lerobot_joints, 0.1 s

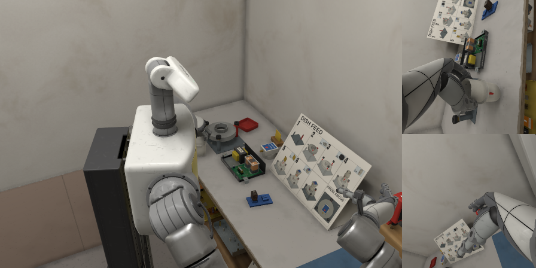R joints 30 42 -5 110 -97 57 -116, 578 -105 436, -7 97 -24, 99 4 -12, 104, tips 9 -10 133, 25 112 135, 7 113 135, -11 113 131. L joints -47 24 52 124 72 -63 -65, 142 673 111, 14 40 -91, -94 34 0, 50, tips 13 -17 134, 26 -83 135, 6 -83 135, -11 -45 61. Torso joints 810. Base. Camera 145 -897 1165, 0 83 -55, 100 -3 -4
{"right_j1.pos": 29.5, "right_j2.pos": 41.5, "right_j3.pos": -5.1, "right_j4.pos": 110.0, "right_j5.pos": -96.7, "right_j6.pos": 57.1, "right_j7.pos": -115.9, "right_grip.pos": 100, "right_thumb_x.pos": 8.8, "right_thumb_y.pos": -10.0, "right_thumb_z.pos": 133.1, "right_index_x.pos": 24.9, "right_index_y.pos": 112.2, "right_index_z.pos": 134.9, "right_middle_x.pos": 6.5, "right_middle_y.pos": 112.7, "right_middle_z.pos": 135.3, "right_ring_x.pos": -11.4, "right_ring_y.pos": 113.1, "right_ring_z.pos": 131.3, "left_j1.pos": -47.3, "left_j2.pos": 23.9, "left_j3.pos": 52.4, "left_j4.pos": 123.9, "left_j5.pos": 72.0, "left_j6.pos": -63.5, "left_j7.pos": -64.9, "left_grip.pos": 48, "left_thumb_x.pos": 13.1, "left_thumb_y.pos": -17.2, "left_thumb_z.pos": 134.1, "left_index_x.pos": 26.2, "left_index_y.pos": -83.2, "left_index_z.pos": 135.3, "left_middle_x.pos": 6.4, "left_middle_y.pos": -83.0, "left_middle_z.pos": 135.1, "left_ring_x.pos": -10.9, "left_ring_y.pos": -45.0, "left_ring_z.pos": 61.2, "t1.pos": 810.1, "forward.pos": 0.0, "left.pos": 0.0, "turn_left.pos": 0.0}

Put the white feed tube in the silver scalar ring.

{"right_j1.pos": 29.5, "right_j2.pos": 41.5, "right_j3.pos": -5.0, "right_j4.pos": 110.0, "right_j5.pos": -96.7, "right_j6.pos": 57.1, "right_j7.pos": -115.9, "right_grip.pos": 100, "right_thumb_x.pos": 8.8, "right_thumb_y.pos": -9.9, "right_thumb_z.pos": 133.1, "right_index_x.pos": 24.9, "right_index_y.pos": 112.2, "right_index_z.pos": 134.9, "right_middle_x.pos": 6.5, "right_middle_y.pos": 112.7, "right_middle_z.pos": 135.4, "right_ring_x.pos": -11.4, "right_ring_y.pos": 113.0, "right_ring_z.pos": 131.4, "left_j1.pos": -49.5, "left_j2.pos": 26.4, "left_j3.pos": 55.9, "left_j4.pos": 127.2, "left_j5.pos": 74.7, "left_j6.pos": -65.3, "left_j7.pos": -60.8, "left_grip.pos": 34, "left_thumb_x.pos": 15.1, "left_thumb_y.pos": -50.2, "left_thumb_z.pos": 126.1, "left_index_x.pos": 23.7, "left_index_y.pos": -65.8, "left_index_z.pos": 131.6, "left_middle_x.pos": 5.9, "left_middle_y.pos": -66.7, "left_middle_z.pos": 130.3, "left_ring_x.pos": -10.9, "left_ring_y.pos": -46.4, "left_ring_z.pos": 60.3, "t1.pos": 810.3, "forward.pos": 0.0, "left.pos": 0.0, "turn_left.pos": 0.0}
